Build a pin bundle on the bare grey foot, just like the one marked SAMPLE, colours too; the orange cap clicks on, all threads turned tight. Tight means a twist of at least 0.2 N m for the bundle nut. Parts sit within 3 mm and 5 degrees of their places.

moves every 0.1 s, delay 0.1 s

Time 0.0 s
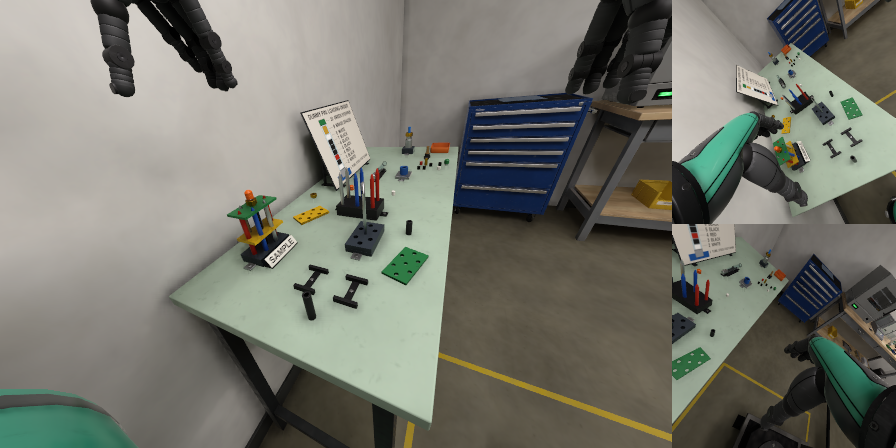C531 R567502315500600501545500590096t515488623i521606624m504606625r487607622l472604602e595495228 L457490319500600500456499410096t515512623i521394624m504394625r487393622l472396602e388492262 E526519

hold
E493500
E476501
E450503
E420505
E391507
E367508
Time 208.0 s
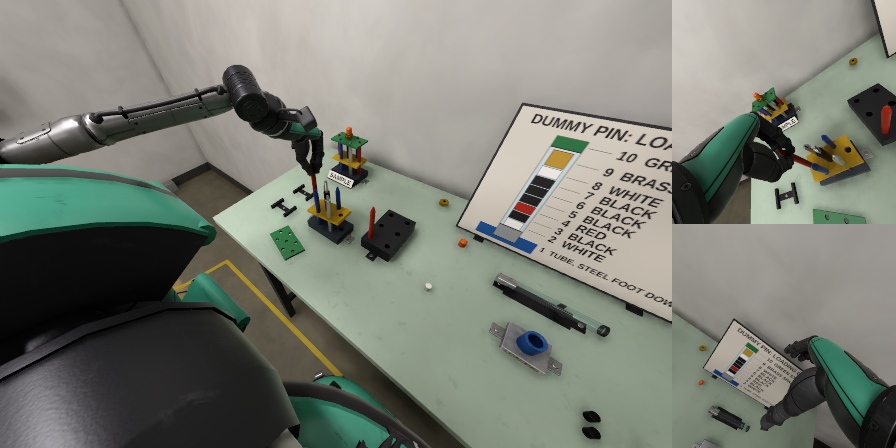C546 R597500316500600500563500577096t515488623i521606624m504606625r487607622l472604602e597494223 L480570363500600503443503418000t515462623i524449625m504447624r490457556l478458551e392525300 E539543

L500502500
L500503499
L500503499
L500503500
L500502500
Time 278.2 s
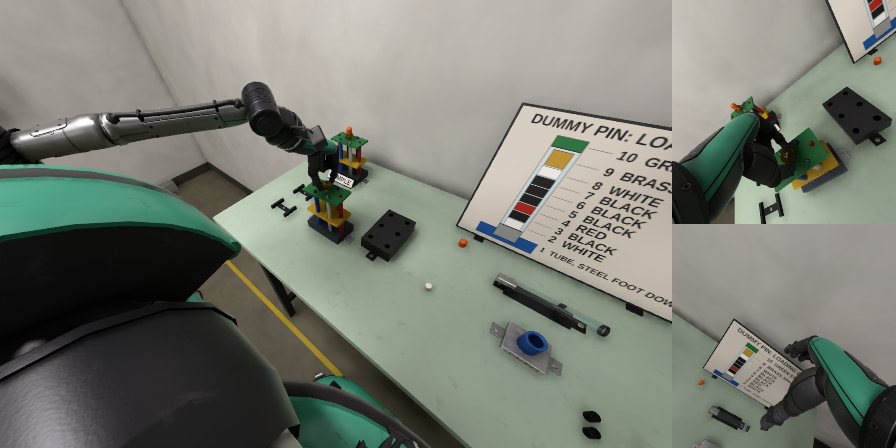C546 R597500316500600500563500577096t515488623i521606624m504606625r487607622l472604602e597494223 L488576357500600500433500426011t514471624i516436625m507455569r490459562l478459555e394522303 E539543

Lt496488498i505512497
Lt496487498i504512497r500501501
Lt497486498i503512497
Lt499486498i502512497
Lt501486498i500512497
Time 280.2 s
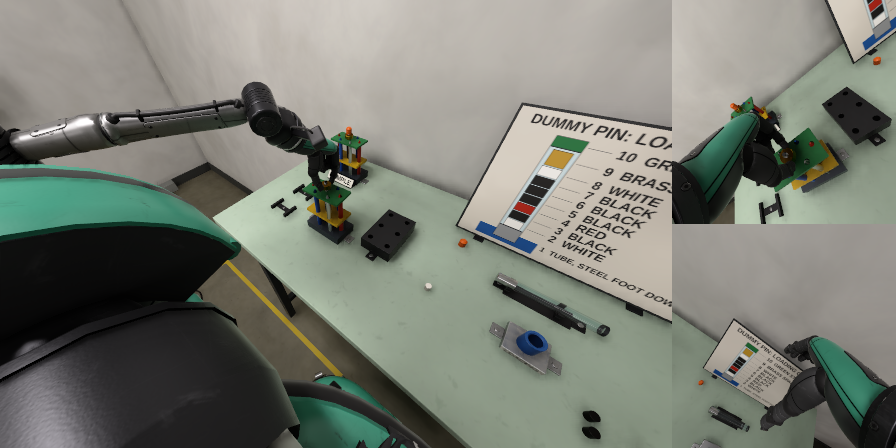C546 R597500316500600500563500577096t515488623i521606624m504606625r487607622l472604602e596494223 L488576357500600500433500426011t514471624i516436625m507455569r490460563l478459556e394522303 E539543

Lt496487498i505512497
Lt496486498i503512497
Lt497486498i502513497
Lt499486498i501513497
Lt497496499i504503499
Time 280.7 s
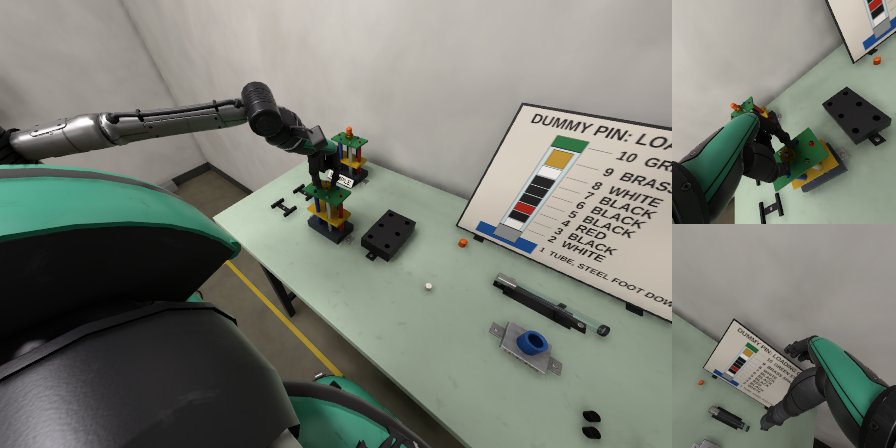C546 R597500316500600500563500577096t515488623i521606624m504606625r487607622l472604602e597494224 L488576357500600500433500426005t504467625i526440626m507455569r490460563l478459556e394522303 E539543

Lt496499499i504500499
Lt495501500i504497500
Lt498503500i502496500
Lt504506500i496493500
Lt512508500i490492500
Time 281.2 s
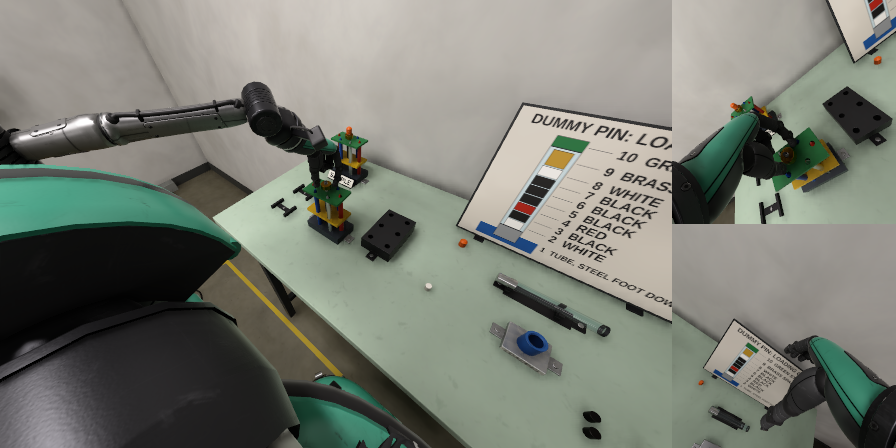C546 R597500316500600500563500577096t515488623i521606624m504606625r487607622l472604602e597494223 L488576357500600500433500426006t498468624i531438625m507455569r490460563l478459556e394522303 E539543

Lt515507500i486494500
Lt512503499i489498500
Lt506496499i494504499
Lt503490498i499510498
Lt502487498i501513498
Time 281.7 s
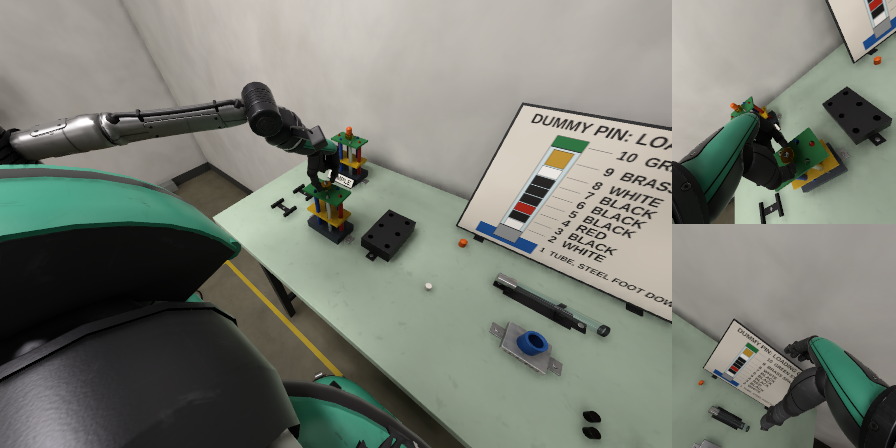C546 R597500316500600500563500577096t515488623i521606624m504606625r487607622l472604602e597494223 L488576357500600500433500426013t515473624i516433625m507455569r490460563l478459556e394522303 E539543

Lt499489498
Lt498490498i502511498
Lt497489497i503511497
Lt496488498i504511497
Lt496487498i505512497
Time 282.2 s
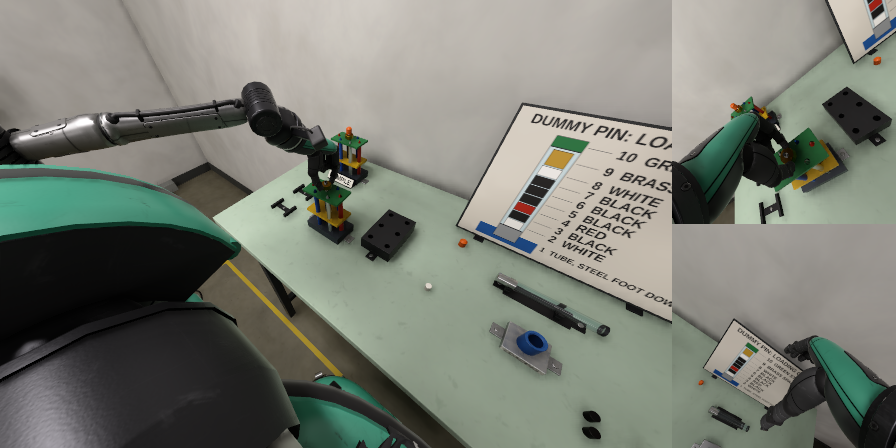C546 R597500316500600500563500577096t515488623i521606624m504606625r487607622l472604602e597494223 L488576357500600500433500426011t513471624i517436625m507455569r490460563l478459556e394522303 E539543

Lt496486498i504512497
Lt497486498i503513497
Lt499486498i502512497
Lt500486498i500512497
Lt496497500i503501500
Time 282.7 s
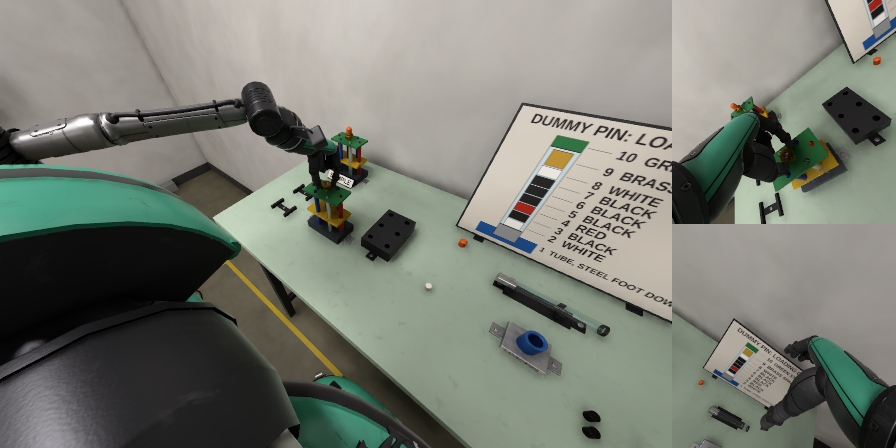C546 R597500316500600500563500577096t515488623i521606624m504606625r487607622l472604602e597494224 L488576357500600500433500426003t503467625i527441625m507455569r490460563l478459556e394522303 E539543

Lt495501499i504498500
Li504497500
Lt501505500i499494500
Lt508508500i492492500
L500500499t514508500i487492500
